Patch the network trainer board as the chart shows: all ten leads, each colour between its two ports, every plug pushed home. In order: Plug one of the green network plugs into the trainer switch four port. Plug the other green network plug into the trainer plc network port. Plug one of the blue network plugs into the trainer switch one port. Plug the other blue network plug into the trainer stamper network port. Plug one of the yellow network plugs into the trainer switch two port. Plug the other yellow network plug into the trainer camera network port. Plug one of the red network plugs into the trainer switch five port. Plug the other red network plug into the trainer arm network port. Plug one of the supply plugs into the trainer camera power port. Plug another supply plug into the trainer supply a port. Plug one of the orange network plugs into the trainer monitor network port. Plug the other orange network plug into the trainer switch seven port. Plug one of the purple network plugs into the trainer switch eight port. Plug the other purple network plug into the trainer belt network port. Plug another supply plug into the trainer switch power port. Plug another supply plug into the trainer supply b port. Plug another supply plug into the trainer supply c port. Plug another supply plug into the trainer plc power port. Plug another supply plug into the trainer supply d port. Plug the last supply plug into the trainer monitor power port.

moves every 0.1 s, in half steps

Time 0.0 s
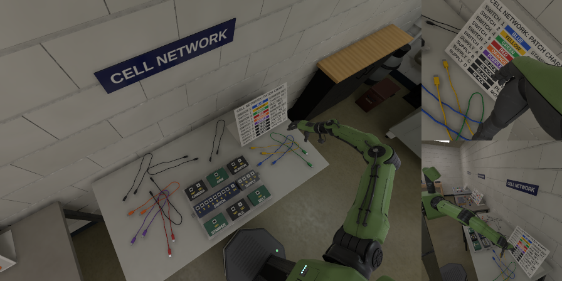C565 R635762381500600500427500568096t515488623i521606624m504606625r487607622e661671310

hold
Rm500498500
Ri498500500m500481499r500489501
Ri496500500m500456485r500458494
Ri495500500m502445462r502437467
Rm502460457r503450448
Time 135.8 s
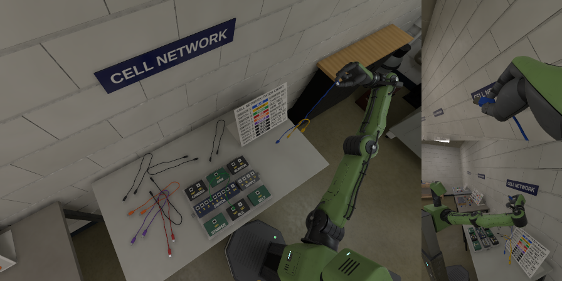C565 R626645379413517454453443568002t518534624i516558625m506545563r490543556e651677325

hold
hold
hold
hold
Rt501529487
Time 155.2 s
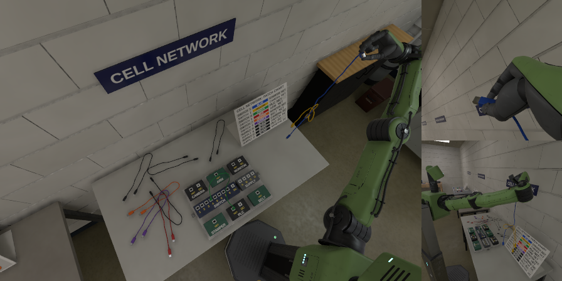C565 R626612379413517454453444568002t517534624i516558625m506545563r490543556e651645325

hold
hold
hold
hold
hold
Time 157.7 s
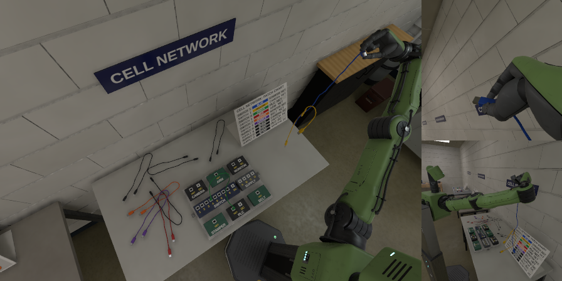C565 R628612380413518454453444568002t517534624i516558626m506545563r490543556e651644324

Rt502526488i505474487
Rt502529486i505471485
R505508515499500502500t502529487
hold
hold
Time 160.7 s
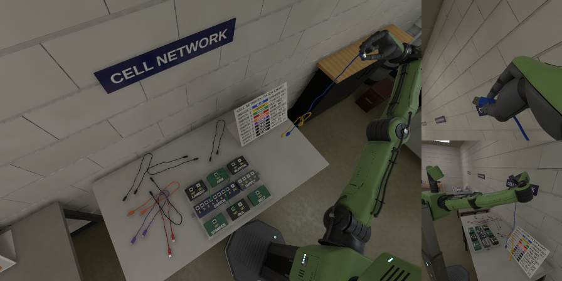C565 R626613379413517454454444568002t517534624i517558625m506545563r490543556e651645325

hold
hold
hold
hold
hold
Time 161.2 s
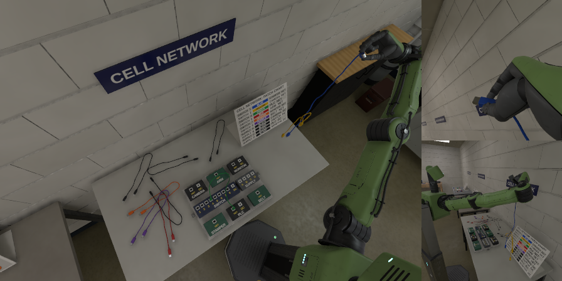C565 R626613379413517454454444568002t517534624i517558625m506545563r490543556e651645325

hold
hold
hold
hold
hold
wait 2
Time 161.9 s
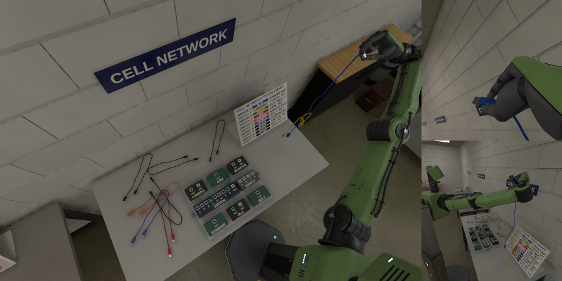C565 R626613379413517454454444568002t517534624i517558625m506545563r490543556e651645325

hold
hold
hold
hold
hold
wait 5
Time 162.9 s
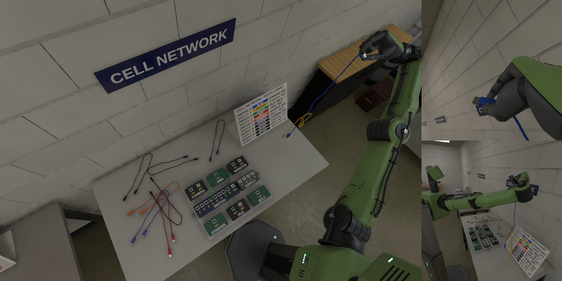C565 R626613379413517454454444568002t517534624i517558625m506545563r490543556e651645325

hold
hold
Rt504529487i505471485
hold
hold
hold
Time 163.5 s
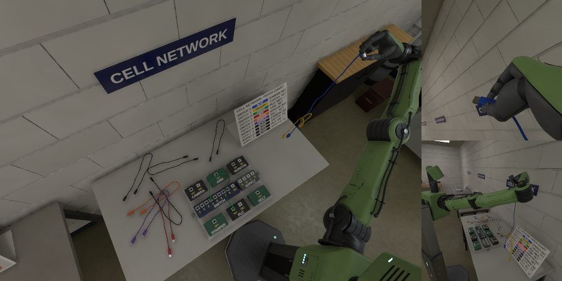C565 R626613379413517454454444568002t517534624i516558625m506545563r490543556e651645325

hold
hold
hold
hold
hold
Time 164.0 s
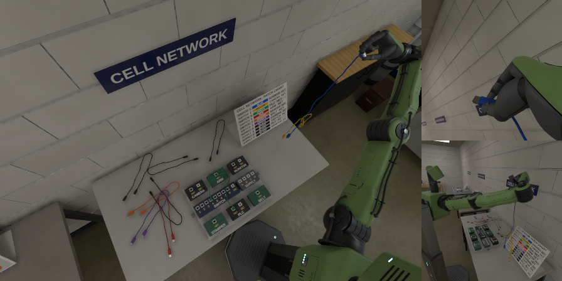C565 R626613379413517454454444568002t518534624i516558625m506545563r490543556e651645325

hold
hold
hold
hold
hold
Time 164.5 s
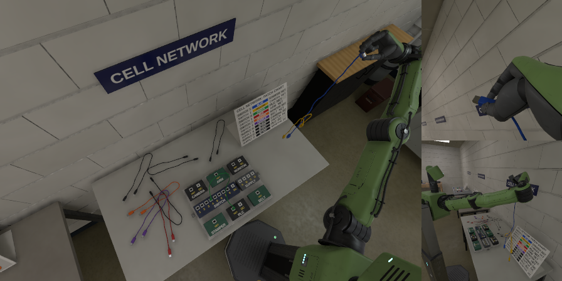C565 R626613379413517454454444568002t518534624i516558625m506545563r490543556e651645325

Rt501529487
hold
hold
hold
hold
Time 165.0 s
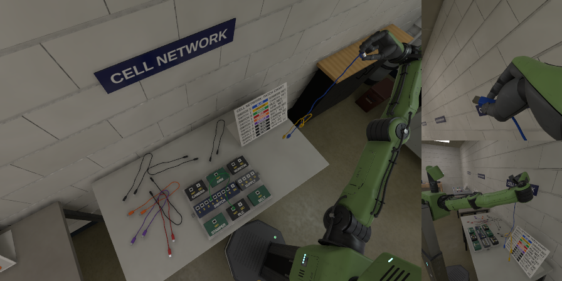C565 R626613379413517454454444568002t518534624i516558625m506545563r490543556e651645325

hold
hold
hold
hold
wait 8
Rt500529487
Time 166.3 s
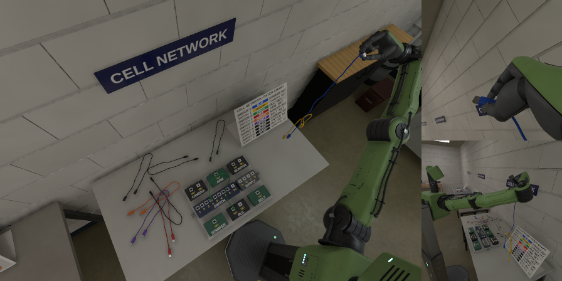C565 R626613379413517454454444568002t518534624i516558625m506545563r490543556e651645325

hold
hold
hold
hold
R499518502500496500500
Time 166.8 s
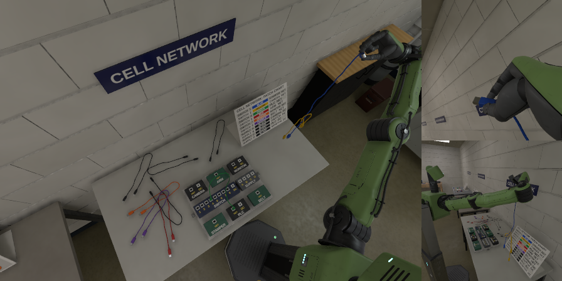C565 R626613379413517454454444568002t516534624i516558625m506545563r490543556e651645325

R493618510494478506500
R487688513491466511500
R496542509498492503500
R507374497507522493500
R503460481505504496500
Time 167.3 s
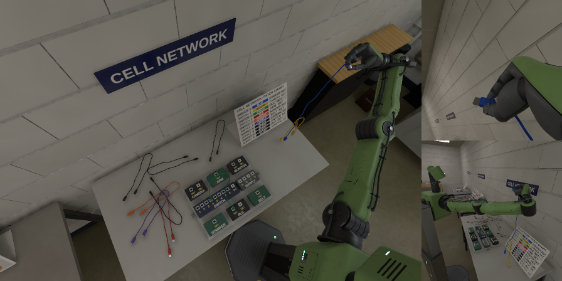C565 R626623383415514449451444567002t515535624i516558625m506545563r490543556e650651327

R489616476497478505500
R486526488499496502500t504528488
R494374494505522492500
R501470498502504497500
R498624499495478508500
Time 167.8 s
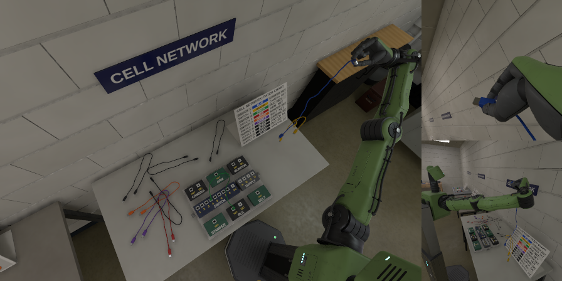C565 R625624379416515448449444565002t516534624i516558625m506545563r490543556e650652327

R504532508498496503500
R507376504505522492500
R498464492503504495500
R486618481496478507500
R489526488498496503500
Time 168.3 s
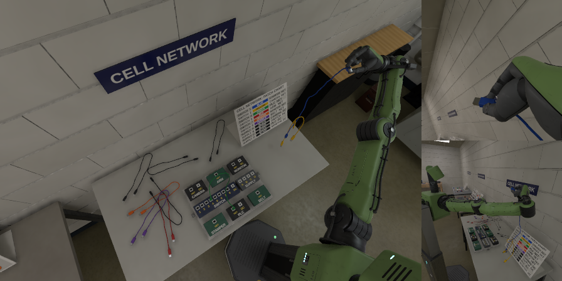C565 R626634380419512443447444563002t516534624i516558625m506545563r490543556e648657329

R498372492507522493500
R503470495502504497500
R497626498493478507500
R501534510498494503500
R506358506507526493500
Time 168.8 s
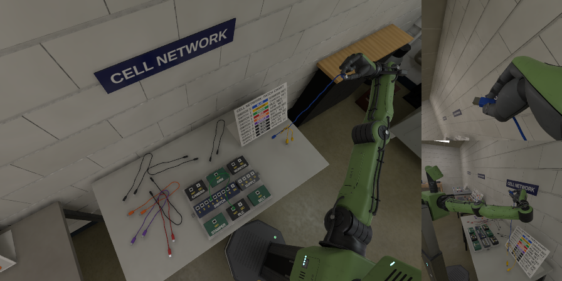C565 R626632381418511444448444565002t516534624i516558625m506545563r490543556e648657329

R505346482509526489500
R499430466
hold
Rt504522492i504477490
Rt503514496i502485494m500500499r500501499
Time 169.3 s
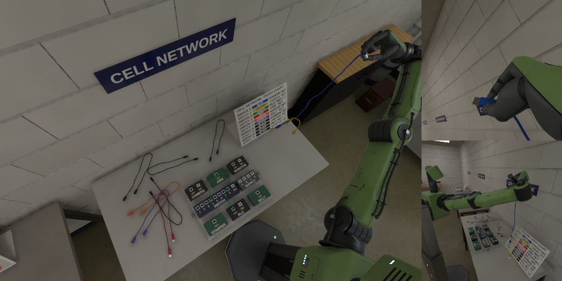C565 R626611377413518454453443568002t516534624i516558625m506545563r490543556e651645324

Rt502513496i502486495
hold
Ri502487495r500499501
hold
Rt501516495i503484494m500500501
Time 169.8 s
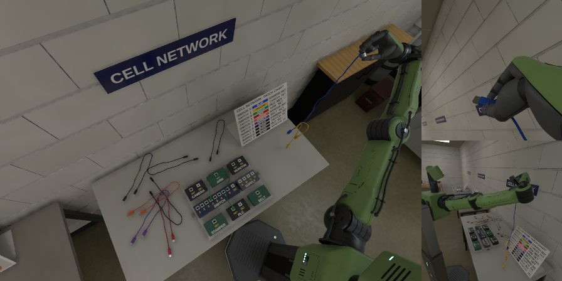C565 R627613379413517454453444568003t517533624i516558625m506545562r490543556e651645325

Rt501520493i503481492
R501500503500500500500t501521492i504480491
Rt500514495i502487495
R502498501
R498484496i499486495e500484500
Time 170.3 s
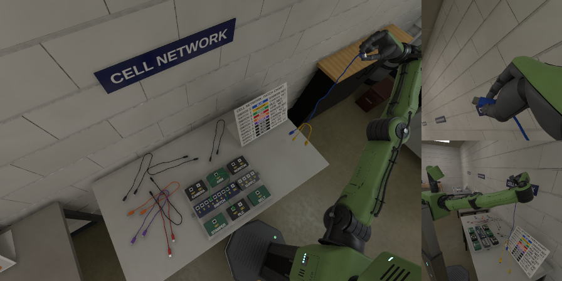C565 R626613379413517454454444568003t516533624i516558625m506545563r490543556e651645325

R496466495i502487495e500466500
R498456496e500456500
R501456498t502516495i503484494e500456500
R502462501t501514496i502486495e500460500
R502476501t502518494i503483493e500474500
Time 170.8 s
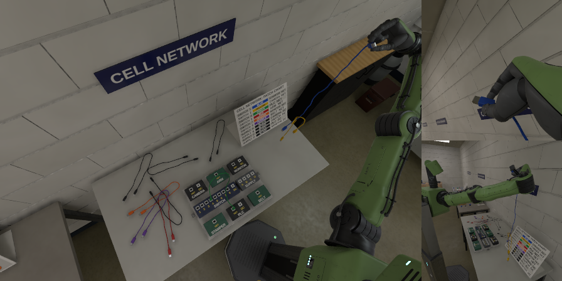C565 R626602379413517454453444568003t517533624i516558625m506545563r490543556e651635325

Rt502522492i504479491
Rt502524490i504476489
Rt502527489i505474488
Rt503530487i506471485
hold
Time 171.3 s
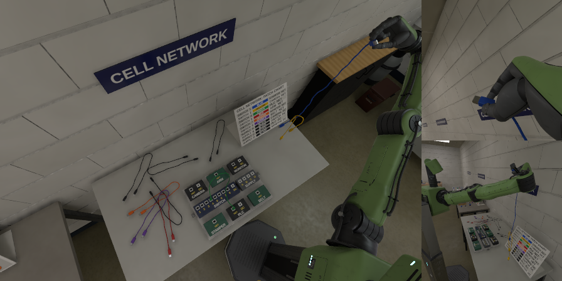C565 R626601379413517454453444568003t517534624i516557625m506545563r490543556e651633325

hold
hold
R498498499
hold
hold
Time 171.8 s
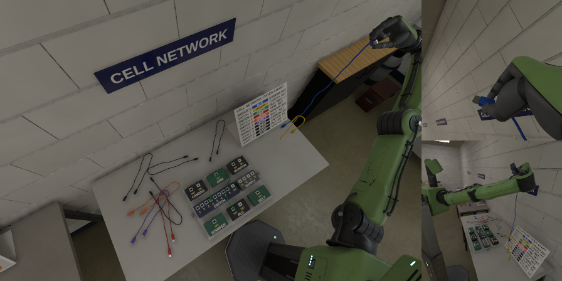C565 R626601379413517454453444568002t517534624i516557625m506545563r490543556e651633325

hold
hold
hold
hold
hold
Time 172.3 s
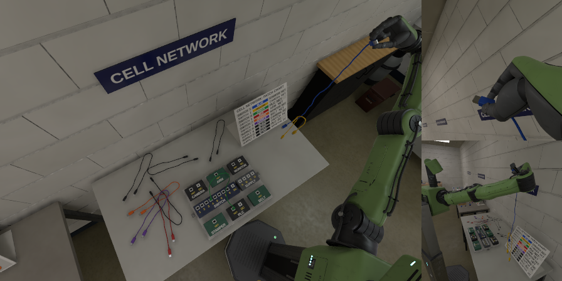C565 R626601379413517454453444568002t517534624i516557625m507545563r490543556e651633325

hold
hold
hold
hold
hold
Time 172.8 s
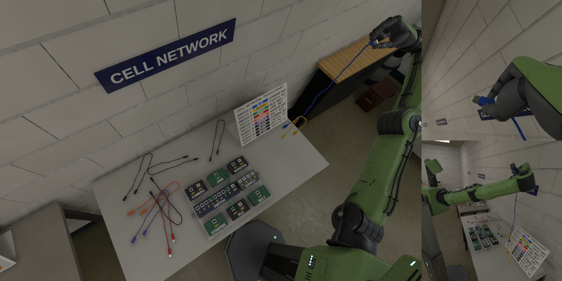C565 R626601379413517454453444568002t517534624i516557625m506545563r490543556e651633325

hold
R493618510496478507500
R488700511490464512500t501529487
R497554512495492504500
R510376499505522492500
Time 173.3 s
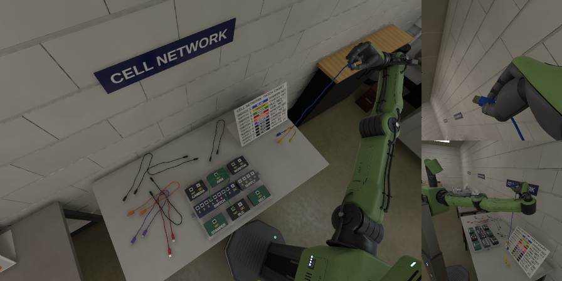C565 R625621382418510444448444565002t517534624i516557625m507545563r490543556e648645329

R502462482505504496500
R486616474497478508500
R487528484499496502500
R496374492505524492500
R499470497502504497500
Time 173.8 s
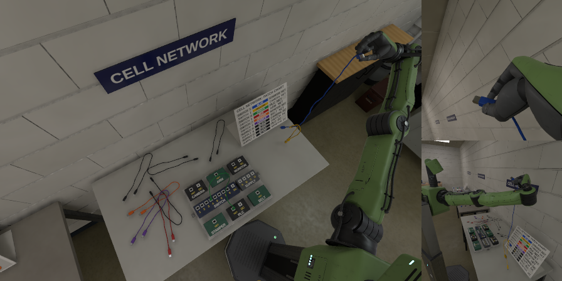C565 R625610380415515449451444566002t517534624i516558625m507545563r490543556e650639327

R496628499495478508500
R505534511498496503500
R510378507505522492500
R499466490502504497500
R483618479496478507500
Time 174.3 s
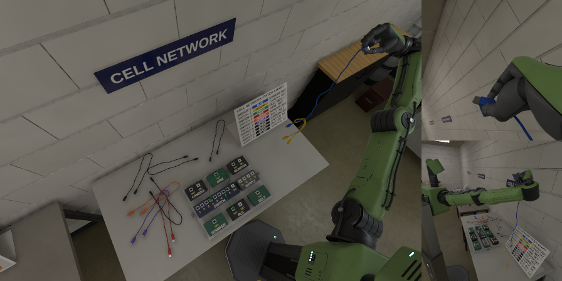C565 R627613382416514448449444566002t516534624i516558625m507545563r490543556e650640327

R487526484499496502500
R497372486505522492500
R500470493504504498500
R497628501495478508500
R503536514495496504500
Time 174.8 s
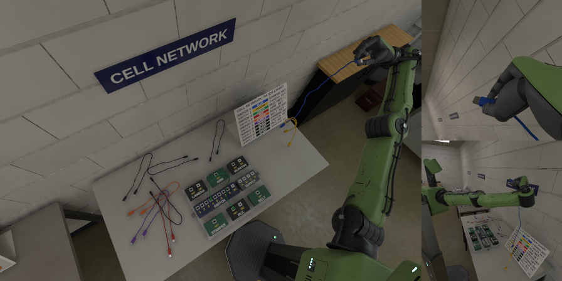C565 R625622378419512443447443563002t516534624i516558625m507545563r490543556e648646330

R510360507505526492500
R506348480509526489500
R497428465
hold
Rt501522491i504478490m500500499
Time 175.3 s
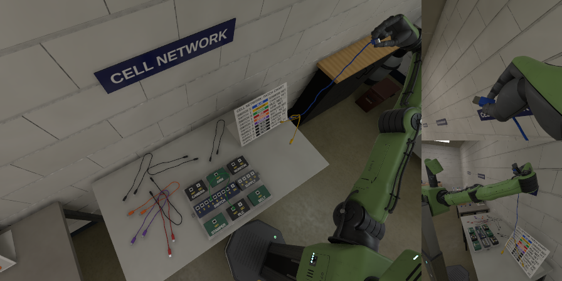C565 R628601380413517454453444568002t516534624i516558625m507545563r490543556e651633324

Rt501514496i503486495r500501499
Rt501513496i502486495
R510508514t501515495i501485494
Rt502519493i502482492
Rt502522492i503479491m500500501r500499501
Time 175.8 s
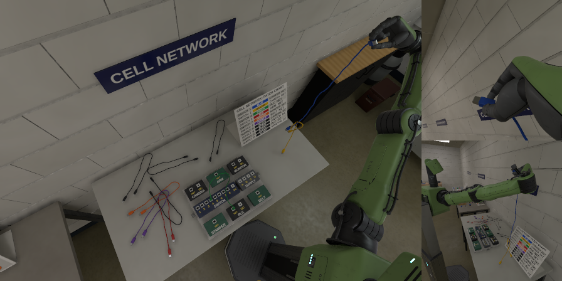C565 R627602380413516454454444569003t516533624i516558625m507545562r490544555e651634325

Rt502525490i504477489
Rt503527489i501474487
Rt508528487i496473485
Rt512529487
Ri505473486
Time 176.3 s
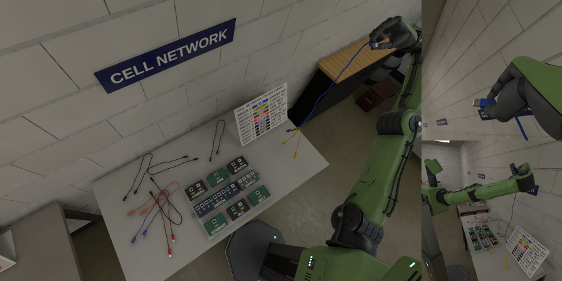C565 R626601379413517454453444568003t514533624i516557625m507545563r490543556e651634325

Ri505474487
hold
hold
Rt501531486
R502500501
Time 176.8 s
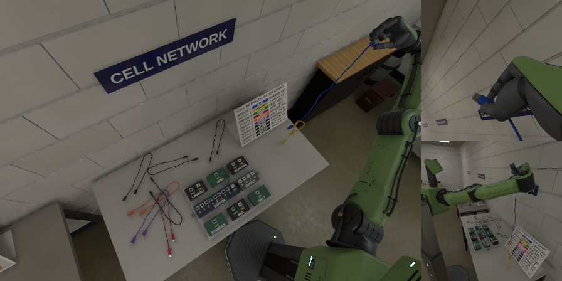C565 R626601379413517454453444568002t520534624i516557625m507545563r490543556e651634325

hold
hold
hold
hold
Rt500530486i505473486
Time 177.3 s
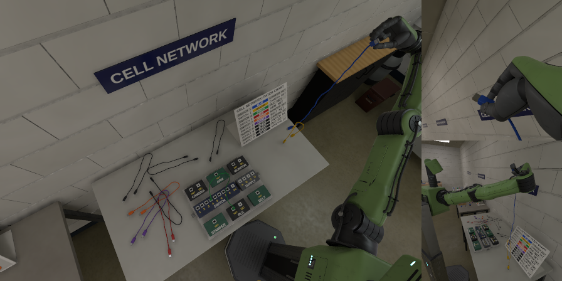C565 R627601379413517454454444568002t520534624i516557625m507545563r490543556e651634325

hold
hold
hold
hold
hold
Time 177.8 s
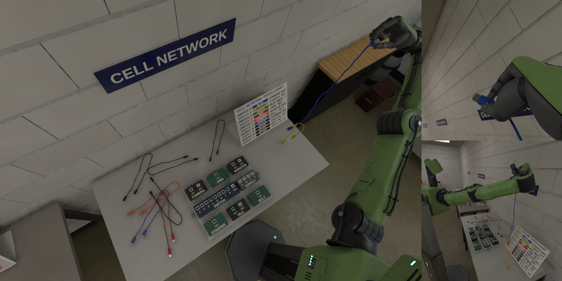C565 R627602379413517454454444568002t519534624i516557625m507545563r490543556e651634325

hold
hold
Rt499529487i505472486
hold
hold
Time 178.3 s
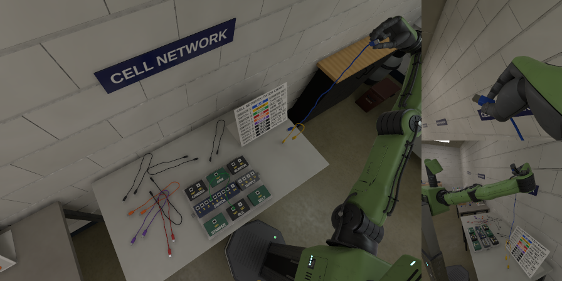C565 R627602379413517454454444568002t517534624i517558625m507545563r490543556e651634325

hold
hold
hold
hold
Rt505529487i505471485
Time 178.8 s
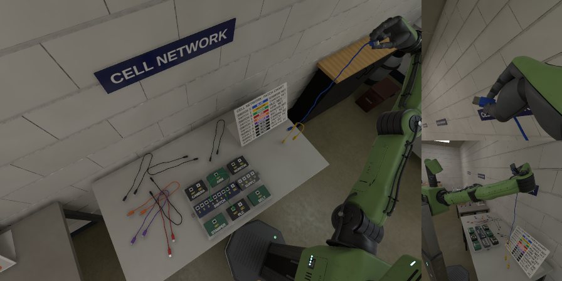C565 R627602379413517454454444568002t514535624i517558625m507545563r490543556e651634325

hold
hold
hold
hold
hold
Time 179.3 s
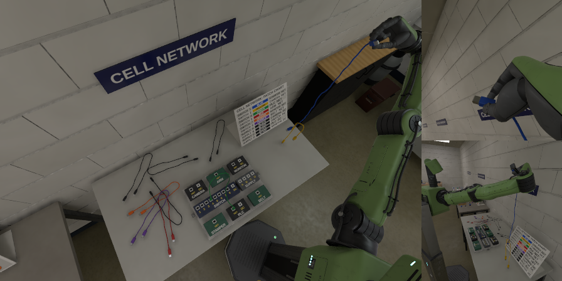C565 R627602379413517454454444568002t516534624i516558625m507545563r490543556e651634325

hold
hold
hold
hold
hold
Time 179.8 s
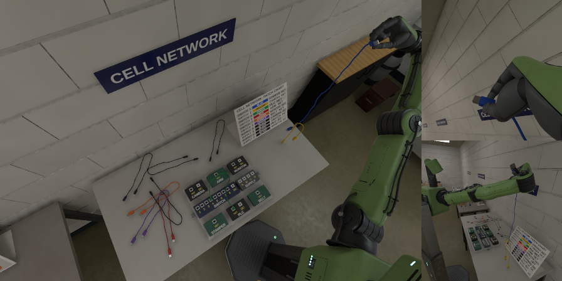C565 R627602379413517454454444568002t516534624i516558625m507545563r490543556e651634325

hold
hold
hold
hold
hold
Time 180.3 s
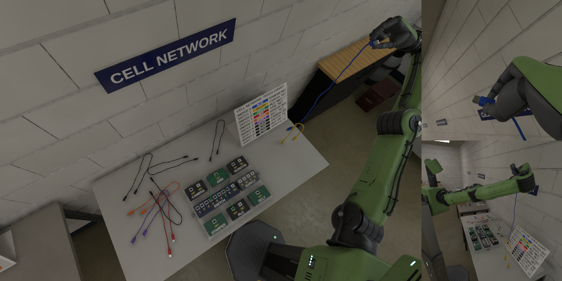C565 R627602379413517454454444568002t516534624i516558625m507545563r490543556e651634325

hold
hold
hold
hold
hold
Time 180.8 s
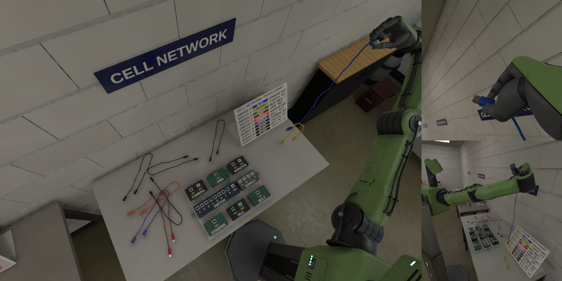C565 R627602379413517454454444568002t516534624i516558625m507545563r490543556e651634325

hold
hold
hold
hold
hold
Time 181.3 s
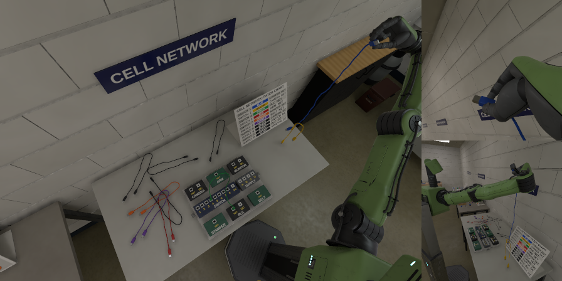C565 R627602379413517454454444568002t516534624i516558625m507545563r490543556e651634325

hold
hold
hold
hold
hold
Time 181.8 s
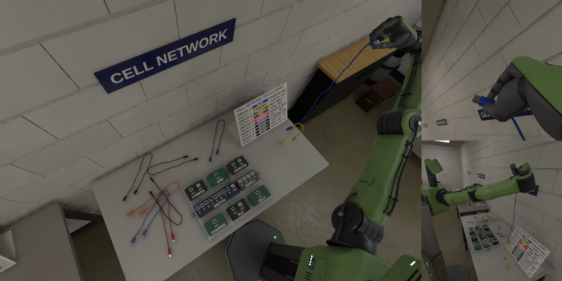C565 R627602379413517454454444568002t516534624i516558625m507545563r490543556e651634325

hold
hold
hold
hold
hold
